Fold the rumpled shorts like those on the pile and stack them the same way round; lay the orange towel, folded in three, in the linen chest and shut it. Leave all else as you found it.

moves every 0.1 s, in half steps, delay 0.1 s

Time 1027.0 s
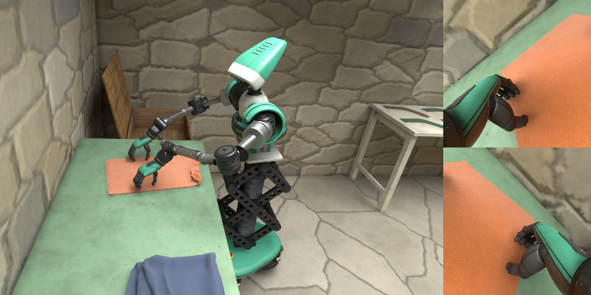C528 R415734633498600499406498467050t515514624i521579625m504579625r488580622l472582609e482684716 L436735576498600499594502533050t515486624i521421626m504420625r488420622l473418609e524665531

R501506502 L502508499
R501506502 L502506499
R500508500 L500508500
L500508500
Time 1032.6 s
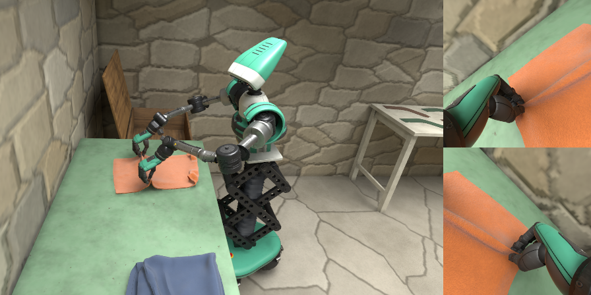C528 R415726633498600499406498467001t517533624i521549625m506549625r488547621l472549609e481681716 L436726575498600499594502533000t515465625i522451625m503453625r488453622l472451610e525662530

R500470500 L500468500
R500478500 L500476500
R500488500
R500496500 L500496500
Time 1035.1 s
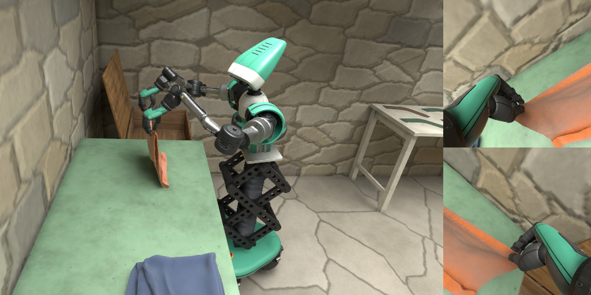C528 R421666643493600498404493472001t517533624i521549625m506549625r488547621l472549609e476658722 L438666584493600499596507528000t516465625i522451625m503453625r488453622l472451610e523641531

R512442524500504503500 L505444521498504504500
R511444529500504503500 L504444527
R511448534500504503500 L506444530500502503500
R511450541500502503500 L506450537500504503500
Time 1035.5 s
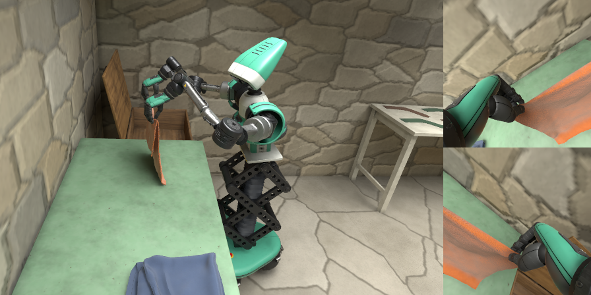C528 R424654648491600497404490475001t517533624i521549625m506549625r488547621l472549609e476653724 L439654588491600498596509525000t516465625i522451625m503453625r488453622l472451610e520636534

R509454545500502503500 L505454543500504503500
R507458549 L504458548500502503500i496523488
R505462553501502502500 L502462552500502503500e477472533
R505468555500502503500 L502468555e480470534
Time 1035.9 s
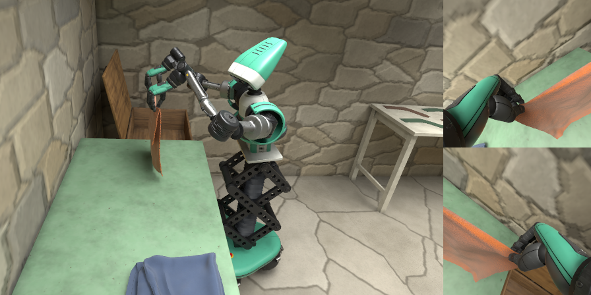C528 R426644658489599497403488477001t517533624i521549625m506549625r488547621l472549609e478650729 L440644597489599498597512523000t516465625i522450625m503453625r488453622l472451610e516631539

R506474557 L502474555500502503500
R506480561500504500500e523492540 L501480558
R508488563501504502500 L501486560500504503500
R508494563501504502500 L499494562
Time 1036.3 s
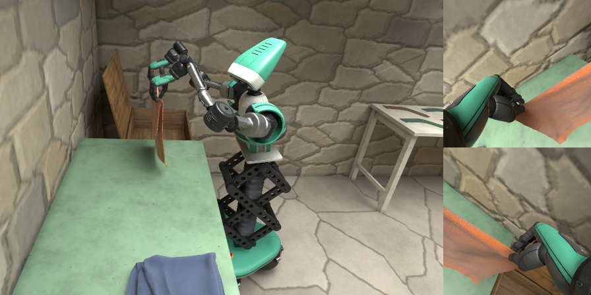C528 R427638670487599497403487479001t517533624i521549625m506549626r488547621l472549609e482649736 L440638609487599498597513522000t516465625i522450625m503453625r488453622l472451610e511625547

R506500561500504500500 L498500560500506500500
R506500550499504498500 L496500549
R502498535500504500500 L497500534500504500500
R503498518 L499498516
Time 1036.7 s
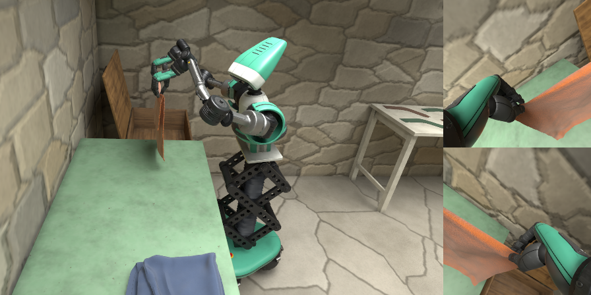C528 R428638683487599497403486482001t517533624i521549625m506549626r488547621l472549609e488650745 L440637622486599498597514519000t516465625i522450626m503453625r488453622l472451610e506623556

hold
hold
L502500499
hold
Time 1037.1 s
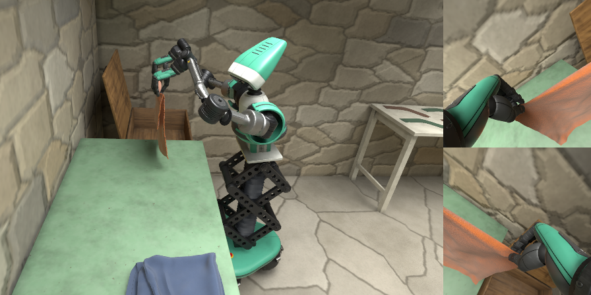C528 R429637685486599497402486483001t517533624i521549625m506549626r488547621l472549609e489650746 L439637624486599498597514518000t516465625i522450626m503453625r488453622l472451610e505623557

hold
hold
hold
B500499500
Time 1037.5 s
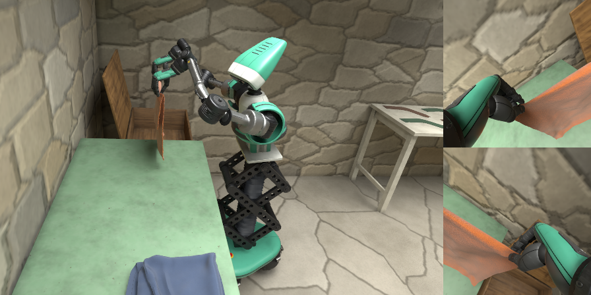C528 R428638685486599497402486483001t517533624i521549625m506549626r488547621l472549609e489650746 L439637624486599498597514518000t516465625i522450626m503453625r488453622l472451610e505623557

B500494500
B500490500
B500490500
hold
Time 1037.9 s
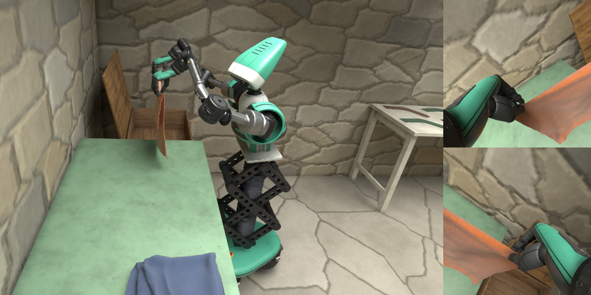C528 R428637687486599498402486483001t517533624i521549625m506549626r488547621l472549609e489650748 L439637625486599498597514518000t516465625i522450626m503453625r488453622l472451610e505623559

hold
B500500501
B500498501
B500496500
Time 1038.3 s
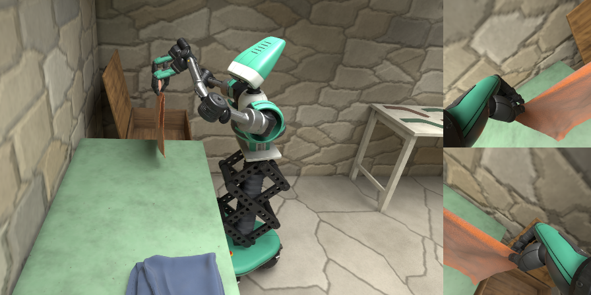C528 R428637689486599497402486483001t517533624i521549625m506549626r488547621l472549609e488650750 L439637627486599498597514518000t516465625i522450626m503453625r488453622l472451610e504623561

B499495500
B499494500
B500494500
B500493500
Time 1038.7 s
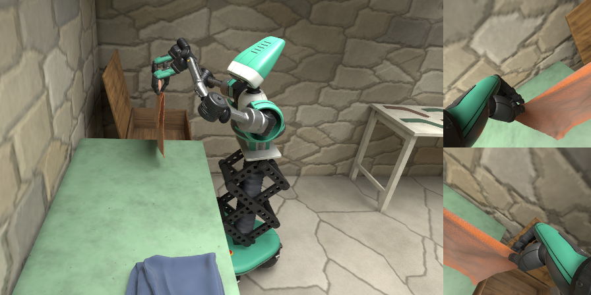C528 R428638691487599497402486483001t517533624i521549625m506549626r488547621l472549609e488650752 L439637630486599498597514518000t516465625i522450626m503453625r488453622l472451610e504623563

B500493500
B500492500
B500491500
B500490501
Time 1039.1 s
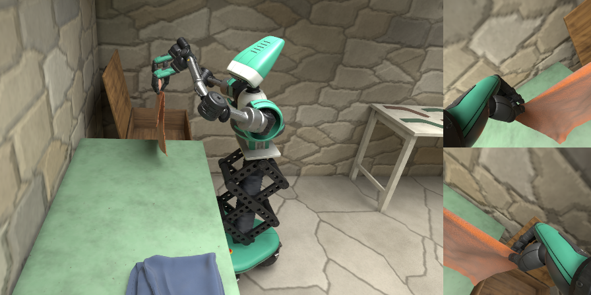C528 R427638694486599497402486483001t517533624i521549625m506549626r488547621l472549609e488650755 L438637632486599498597514518000t516465625i522450626m503453625r488453622l472451610e504623566

B500490501
B499490500
B499490500
B500489500
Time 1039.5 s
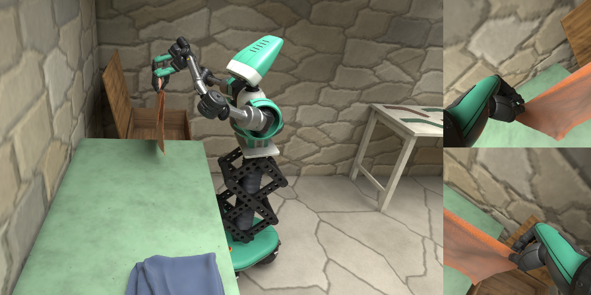C528 R426638698487599497402486483001t517533624i521549625m506549626r488547621l472549609e487650759 L437637637486599498597514518000t516465625i522450626m503453625r488453622l472451610e503623570

B500489500
B500489500
B500489501
B500489501
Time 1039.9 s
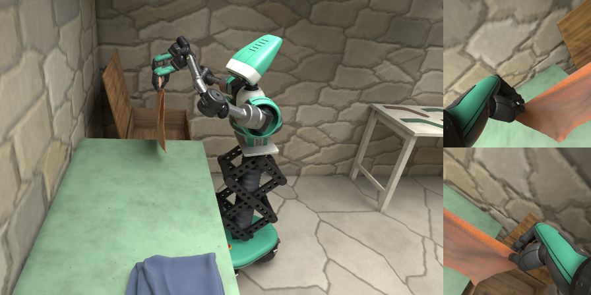C528 R426638703486599497402486483001t517533624i521549625m506549626r488547621l472549609e486650764 L437637641486599498597514518000t516465625i522450626m503453625r488453622l472451610e503623574

B499490500
B499490500
B500490500
B500491501
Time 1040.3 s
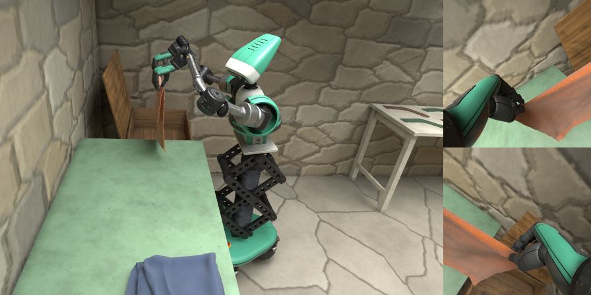C528 R425638707486599497403486482001t517533624i521549625m506549626r488547621l472549609e485650768 L436637646486599498597514518000t516465625i522450626m503453625r488453622l472451610e502623579

B500492500
B500492500
B500492500
B500493501
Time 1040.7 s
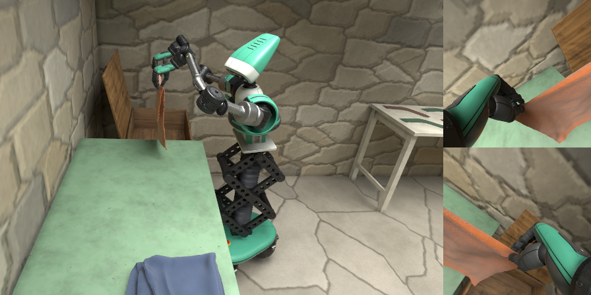C528 R424638710486599497403486482001t517533624i521549625m506549626r488547621l472549609e484650772 L435637649486599498597514518000t516465625i522450626m503453625r488453622l472451610e501623583

B500494500
B500495500
B499496500
B499497500
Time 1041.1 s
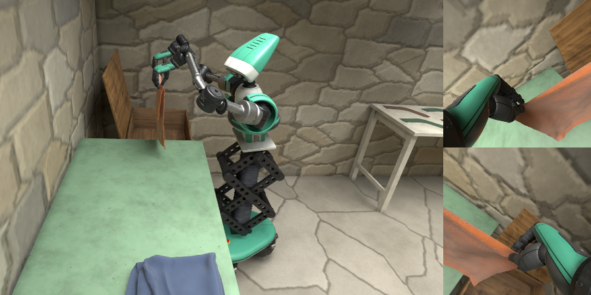C528 R424638713486599497403486482001t517533624i521549625m506549626r488547621l472549609e484650774 L435637652486599498597514518000t516465625i522450626m503453625r488453622l472451610e501623585

B500497500
hold
hold
hold
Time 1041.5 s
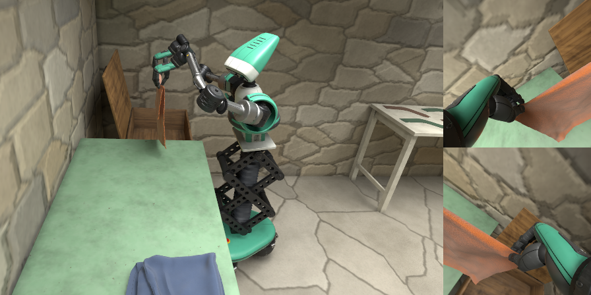C528 R424637714486599497403486482001t517533624i521549625m506549626r488547621l472549609e484650775 L435637653486599498597514518000t516465625i522450626m503453625r488453622l472451610e501623586

hold
hold
hold
hold
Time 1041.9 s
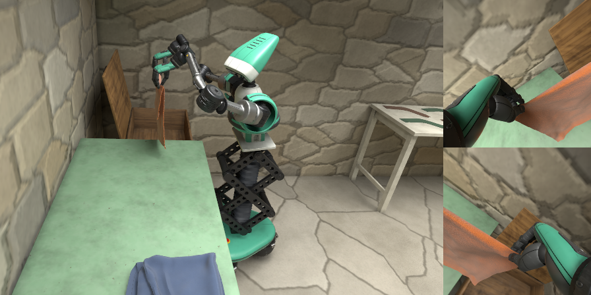C528 R424637714486599497403486482001t517533624i521549625m506549626r488547621l472549609e484650775 L435637653486599498597514518000t516465625i522450626m503453625r488453622l472451610e501623586

hold
hold
hold
hold
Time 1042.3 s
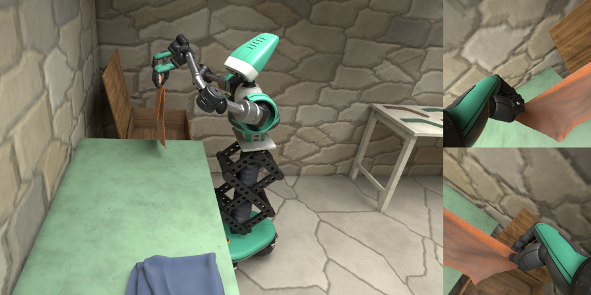C528 R424638714486599497403486482001t517533624i521549625m506549626r488547621l472549609e484650775 L435637653486599498597514518000t516465625i522450626m503453625r488453622l472451610e501623586

hold
hold
hold
hold
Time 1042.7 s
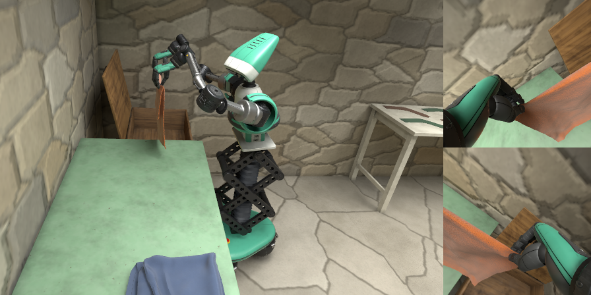C528 R424638714486599497403486482001t517533624i521549625m506549626r488547621l472549609e484650775 L435637653486599498597514518000t516465625i522450626m503453625r488453622l472451610e501623586

hold
hold
hold
hold
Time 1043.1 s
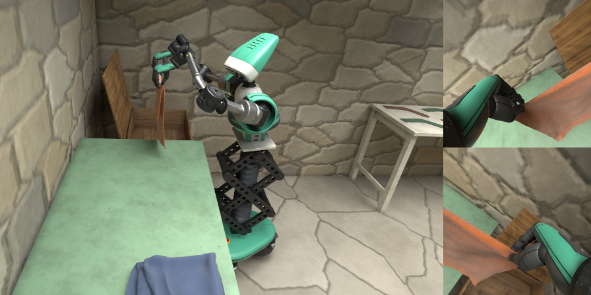C528 R424638714486599497403486482001t517533624i521549625m506549626r488547621l472549609e484650775 L435637653486599498597514518000t516465625i522450626m503453625r488453622l472451610e501623586

hold
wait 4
B496499500
B485497500
B472494500
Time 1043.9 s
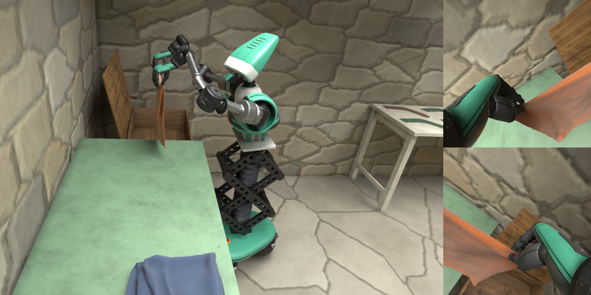C528 R424638714487599497403486482001t517533624i521549625m506549626r488547621l472549609e484650776 L435637653486599498597514518000t516465625i522450626m503453625r488453622l472451610e501623587

B466492499
B471493499
B484496499
B497496500
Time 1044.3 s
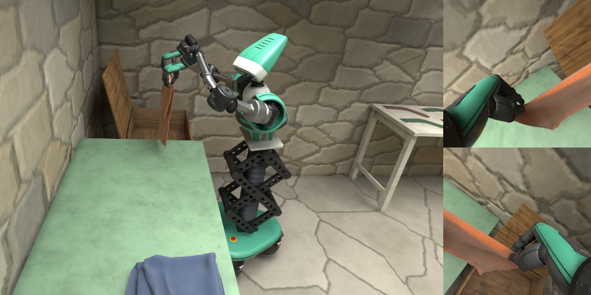C528 R439636721485599497403485483001t517533624i521549625m506549626r488547621l472549609e498650782 L450636660485599497597515518000t516465625i522450626m503453625r488453622l472451610e514623592

B502490501
B502480501
B501471500
B500463500
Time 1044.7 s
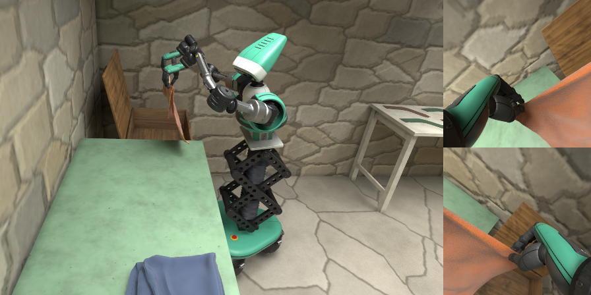C528 R434638722487599498402487482001t517533624i521549625m506549626r488547621l472549609e496650785 L445638660487599499597513518000t516465625i522450626m503453625r488453622l472451610e513623596

B499456500
B499451501
B501447501
B501444501
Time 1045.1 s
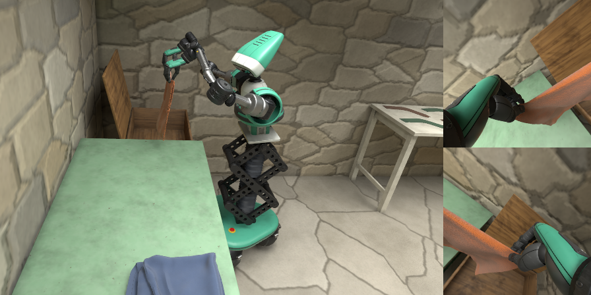C528 R432637745486599497403486482001t517533624i521549625m506549626r488547621l472549609e491650809 L443637683486599498597514518000t516465625i522450626m503453625r488453622l472451610e509623620

B501442500
B500442500
B500443501
B500446501
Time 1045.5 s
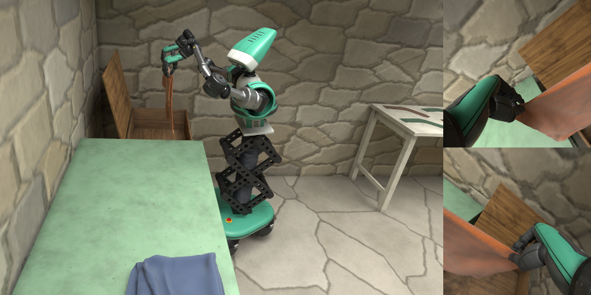C528 R427638766486599497403486482001t517533624i521549625m506549626r488547621l472549609e487650828 L439637705486599498597514518000t516465625i522450626m503453625r488453622l472451610e505623639

B501450501
B501455500
B500461500
B500468500
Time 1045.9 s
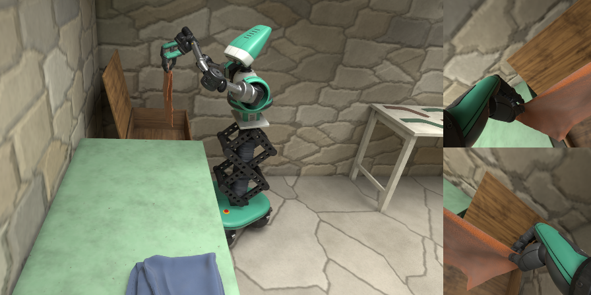C528 R423638788487599497403486482001t517533624i521549625m506549626r488547621l472549609e483650849 L434637727486599498597514519000t516465625i522450626m503453625r488453622l472451610e501623660

B500476500
B500484500
hold
hold
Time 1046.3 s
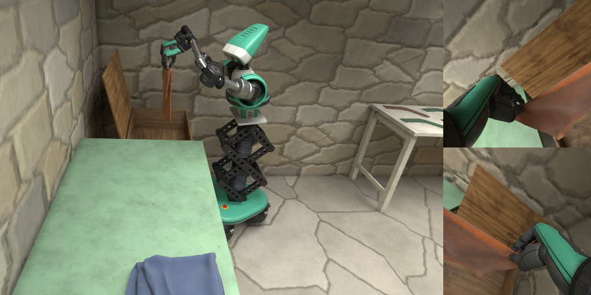C528 R421638799487599497403486482001t517533624i521549625m506549626r488547621l472549609e481650860 L432637738486599497597514519000t516465625i522450626m503453625r488453622l472451610e499623671

hold
hold
hold
hold
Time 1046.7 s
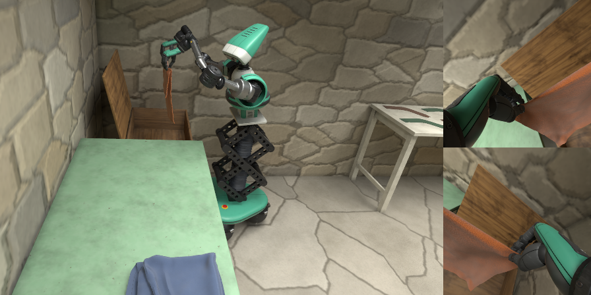C528 R421637798486599497403486482001t517533624i521549625m506549626r488547621l472549609e481650860 L433637737486599498597514519000t516465625i522450626m503453625r488453622l472451610e499623671

hold
hold
hold
hold
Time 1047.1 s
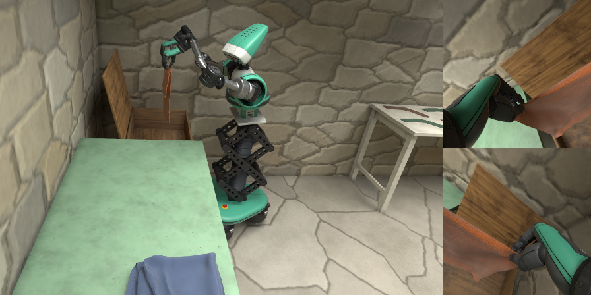C528 R421638799486599497403486482001t517533624i521549625m506549626r488547621l472549609e481650860 L432637738486599498597514519000t516465625i522450626m503453625r488453622l472451610e499623671

hold
hold
hold
hold
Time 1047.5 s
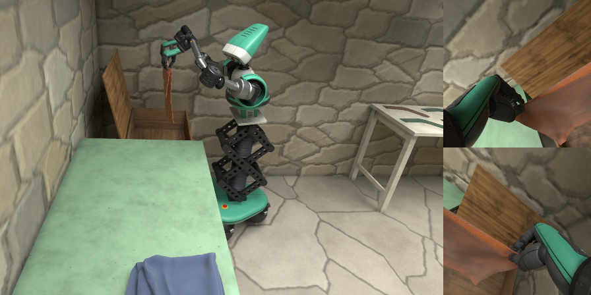C528 R421638799486599497403486482001t517533624i521549625m506549626r488547621l472549609e481650860 L432637738486599498597514519000t516465625i522450626m503453625r488453622l472451610e499623671

hold
hold
hold
hold
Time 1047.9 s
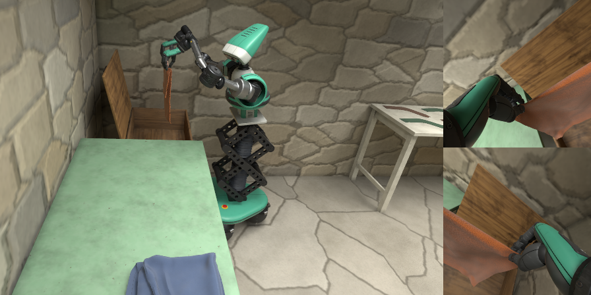C528 R421638799486599497403486482001t517533624i521549625m506549626r488547621l472549609e481650860 L433637737486599498597514519000t516465625i522450626m503453625r488453622l472451610e499623671

hold
hold
hold
hold
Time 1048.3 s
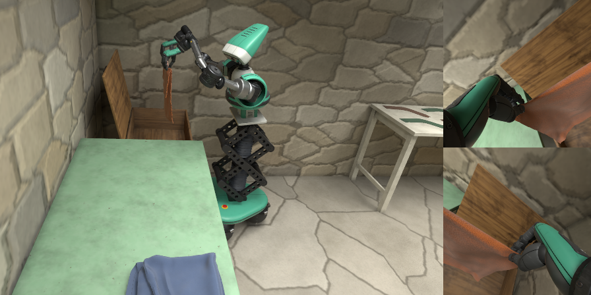C528 R421638799486599497403486482001t517533624i521549625m506549626r488547621l472549609e481650860 L432637737486599498597514519000t516465625i522450626m503453625r488453622l472451610e499623671

hold
hold
hold
hold
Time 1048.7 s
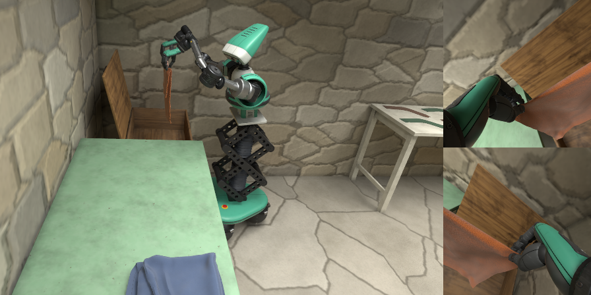C528 R421638799486599497403486482001t517533624i521549625m506549626r488547621l472549609e481650860 L432637737486599498597514519000t516465625i522450626m503453625r488453622l472451610e499623671

hold
hold
hold
hold
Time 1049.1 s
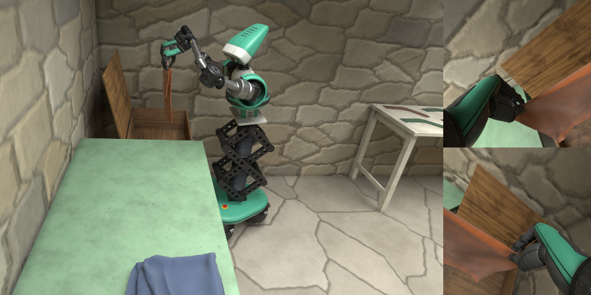C528 R421638799486599497403486482001t517533624i521549625m506549626r488547621l472549609e481650860 L432637737486599498597514519000t516465625i522450626m503453625r488453622l472451610e499623671

hold
hold
hold
hold
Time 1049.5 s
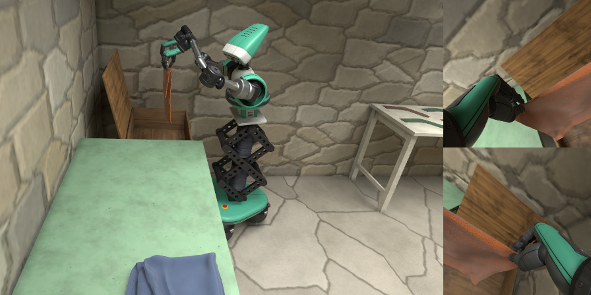C528 R421638799486599497403486482001t517533624i521549625m506549626r488547621l472549609e481650860 L432637737486599498597514519000t516465625i522450626m503453625r488453622l472451610e499623671

hold
hold
hold
hold
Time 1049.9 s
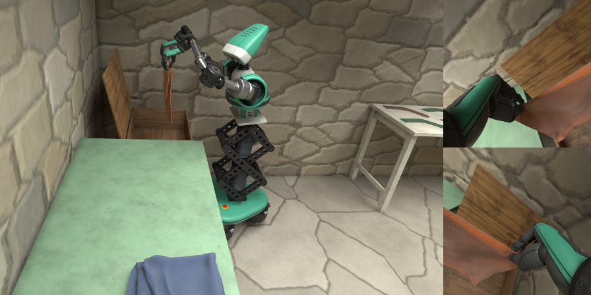C528 R421638799486599497403486482001t517533624i521549625m506549626r488547621l472549609e481650860 L432637737486599498597514519000t516465625i522450626m503453625r488453622l472451610e499623671

hold
hold
hold
hold
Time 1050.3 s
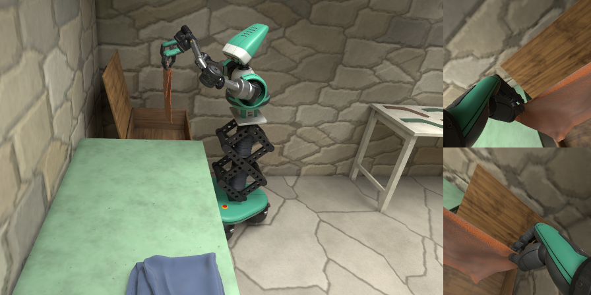C528 R421638799486599497403486482001t517533624i521549625m506549626r488547621l472549609e481650860 L432637737486599498597514519000t516465625i522450626m503453625r488453622l472451610e499623671

hold
hold
hold
hold
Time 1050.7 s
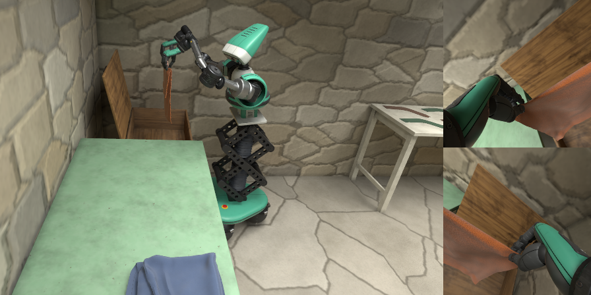C528 R421638799486599497403486482001t517533624i521549625m506549626r488547621l472549609e481650860 L432637737486599498597514519000t516465625i522450626m503453625r488453622l472451610e499623671

hold
hold
hold
hold
R490502500 L490502500
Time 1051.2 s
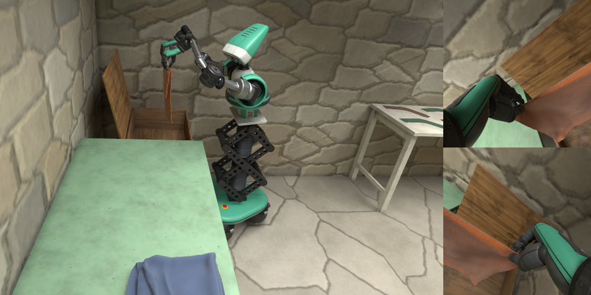C528 R421638799486599497403486482001t517533624i521549625m506549626r488547621l472549609e481650860 L432637737486599498597514519000t516465625i522450626m503453625r488453622l472451610e499623671

R477508499 L477508499
R463514499 L463514499
R451516500 L453516499
R448516500 L450518501
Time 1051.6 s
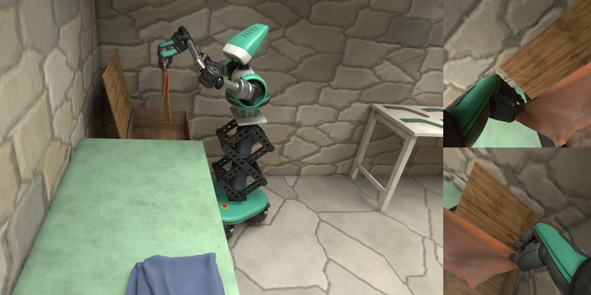C528 R415640799487599497403486482001t517533624i521549625m506549626r488547621l472549609e480650859 L427639737487599498597514519000t516465625i522450626m503453625r488453622l472451610e498624673

R448516500 L448518500
R450516498 L450518501
R450518498 L450516501
R448518500 L451516500
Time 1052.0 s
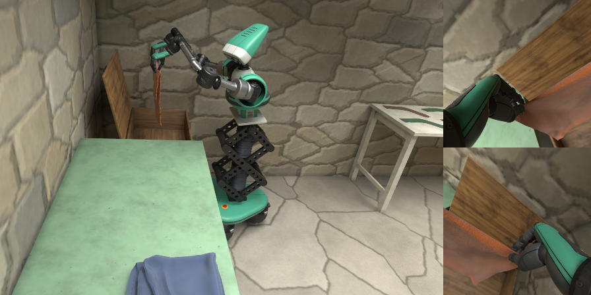C528 R404643798487599497403487482001t517533624i521549625m506549626r488547621l472549609e477652855 L415643738487599498597513519000t516465625i522450626m503453625r488453622l472451610e494627677

R447516498 L450518498e490502524
R450516498 L448518500498498501500
R450516498500498503500 L450516501
R448518500 L451518500
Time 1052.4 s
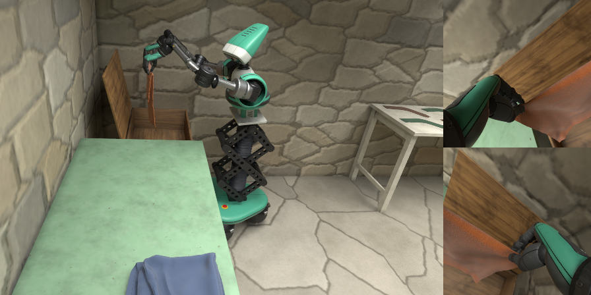C528 R392647798487599497403487482001t517533624i521549625m506549626r488547621l472549609e474652850 L404647737487599497597513519000t516465625i522450626m503453625r488453622l472451610e492628683

R451516500 L451516500
R460512499 L460512499
R473508500 L473508500
R487502499 L487504499
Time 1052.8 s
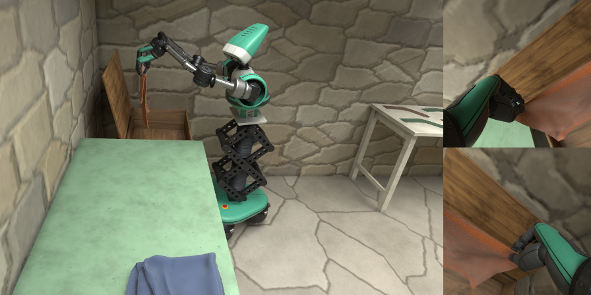C528 R382651798487599497403486481001t517533624i521549625m506549626r488547621l472549609e471652844 L394651737487599497597513519000t516465625i522450626m503453625r488453622l472451610e489630692

L498500501
hold
hold
hold
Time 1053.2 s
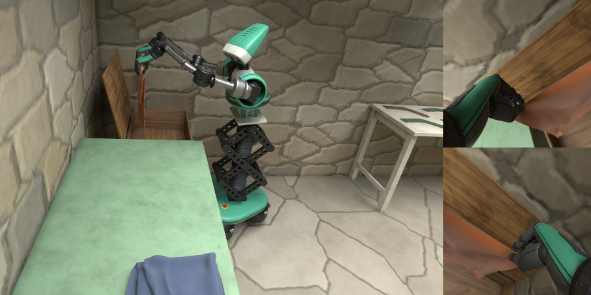C528 R381651798486599497403486481001t517533624i521549625m506549626r488547621l472549609e471652844 L393651737486599497597514519000t516465625i522450626m503453625r488453622l472451610e489630692

R500500500
hold
R500498497 L502498499
R500498497
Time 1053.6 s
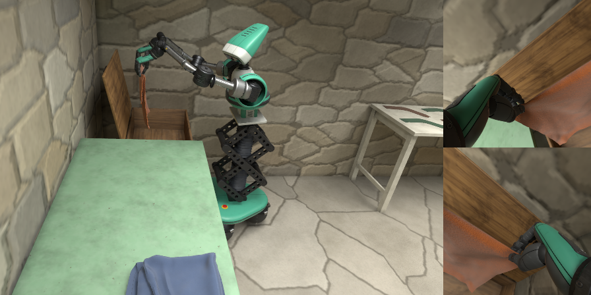C528 R381651798486599497403486481001t517533624i521549625m506549626r488547621l472549609e471652844 L393651737486599497597514519000t516465625i522450626m503453625r488453622l472451610e489630692

hold
L500498500
hold
L500500500
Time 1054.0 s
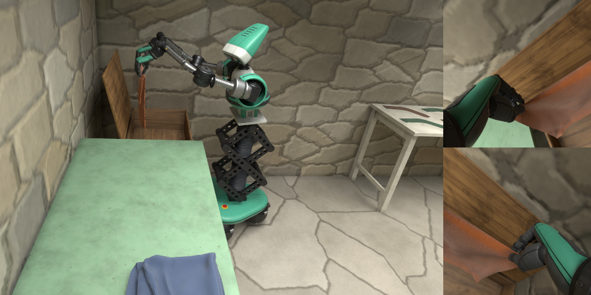C528 R381651798486599497403486481001t517533624i521549625m506549626r488547621l472549609e471652844 L393651737486599497597514519000t516465625i522450626m503453625r488453622l472451610e489630692

R500508500e496510498 L500508500e496516501
R500522500e491532494 L499522498e487544499
R497538500500500497500e486554490 L497538500500500497500e482568498
R494548499e483566490 L496550498e479580498
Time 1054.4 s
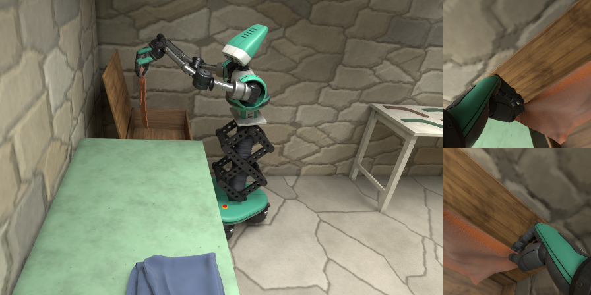C528 R381655798486599497403486481001t517533624i521549625m506549626r488547621l472549609e470655844 L393655737486599497597514519000t516465625i522450626m503453625r488453622l472451610e488634692

R497556500e485574493 L497558500e479586495
R500552500e488568496 L499550498e481578494
R502542499e488560496 L502542499e482568495
R503538500e485556496 L503540500e483564497
